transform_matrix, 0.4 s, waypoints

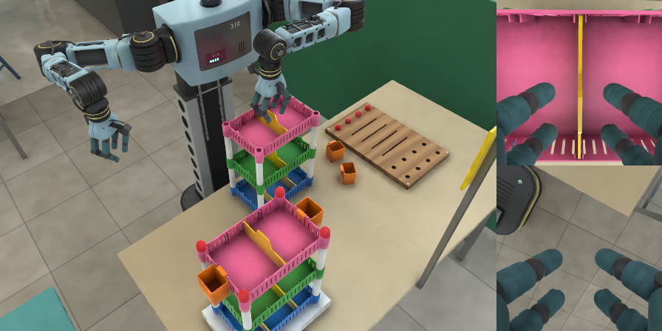R 234 -448 325, 0 1 -100, 55 -84 0, 23, tips 19 -20 131, 19 20 131, -19 20 131, -19 -20 131. L 368 -3 341, 0 1 -100, -12 99 1, 35, tips 19 26 131, 19 -26 131, -19 -26 131, -19 26 131. Base. Camera 1152 -543 1144, -59 34 -74, 54 84 -5
right matrix: 0.835 0.550 -0.001 0.234 0.550 -0.835 0.006 -0.448 0.003 -0.005 -1.000 0.325; gripper: 0.023; thumb: 0.019 -0.020 0.131; index: 0.019 0.020 0.131; middle: -0.019 0.020 0.131; ring: -0.019 -0.020 0.131
left matrix: -0.992 -0.123 -0.002 0.368 -0.124 0.992 0.008 -0.003 0.001 0.008 -1.000 0.341; gripper: 0.035; thumb: 0.019 0.026 0.131; index: 0.019 -0.026 0.131; middle: -0.019 -0.026 0.131; ring: -0.019 0.026 0.131
base: 0.000 0.000 0.000

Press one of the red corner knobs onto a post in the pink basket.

right matrix: 0.835 0.550 0.000 0.234 0.550 -0.835 0.004 -0.449 0.002 -0.004 -1.000 0.325; gripper: 0.024
left matrix: -0.965 -0.264 -0.001 0.360 -0.264 0.965 0.001 0.034 0.001 0.001 -1.000 0.436; gripper: 0.036
